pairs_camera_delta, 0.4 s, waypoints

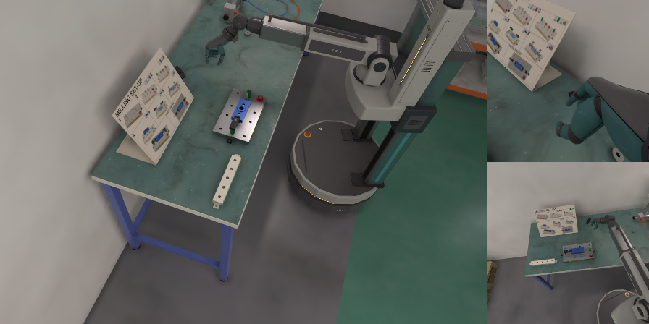R -146 -480 1873, -10 80 60, -100 -7 -6, 19, tips 15 21 122, 15 74 123, 6 36 87, -8 31 78, -18 32 70. Base. Camera 1415, 7 -55 -83

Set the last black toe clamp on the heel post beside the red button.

position x=+0 y=+1 z=+0 rotation rx=+0.1 ry=+0.0 rz=+0.0 grip=-1 thumb thumb_x=+0 thumb_y=+0 thumb_z=+0 index index_x=+0 index_y=+0 index_z=+0 middle middle_x=+0 middle_y=+0 middle_z=+0 ring ring_x=+0 ring_y=+0 ring_z=+0 little little_x=+1 little_y=+0 little_z=+0 | base forward=+4 left=-31 turn_left=+0.0
